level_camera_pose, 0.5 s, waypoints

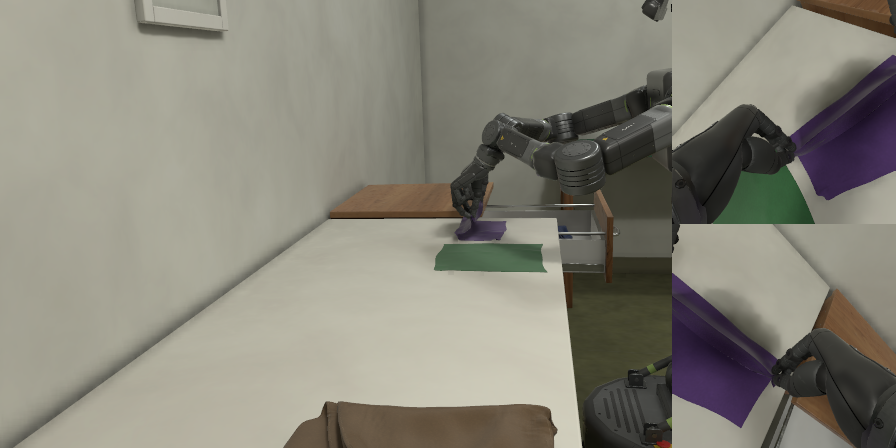R 400 374 1951, 9 100 -1, -98 10 20, 0, tips 15 40 125, 24 51 126, 7 51 126, -10 43 56, -22 42 51. L 335 372 1746, 9 100 -3, 92 -9 -39, 0, tips 15 -39 125, 24 -49 125, 6 -49 125, -10 -43 56, -22 -42 51. Base. Camera 1227, -1 21 98, 100 7 0
R600593738509600499402510520000t500500500i500500500m500500500r500500500l500500500 L584593686509600497592491461000t500500500i500500500m500500500r500500500l500500500 B500500500

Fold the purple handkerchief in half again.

R607600736516599497403517520000t501515495i498492497m499493497 L591600685515599494591483461000t501485495i498506498m500505498
